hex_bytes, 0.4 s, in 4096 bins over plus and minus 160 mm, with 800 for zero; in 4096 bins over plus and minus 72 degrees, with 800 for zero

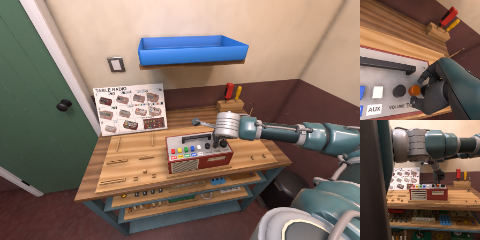R 163 472 406, 0 100 0, 31 0 95, 18, tips 15 24 124, 15 70 125, 7 43 71, -10 40 62, -22 40 56. Base. Head -31 40. Camera 636, 0 64 77, 100 0 0

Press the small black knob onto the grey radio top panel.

8A87B06B97F6802697D0A8008008008008008007FB8048278027FC8217FE7FA822800800800800800
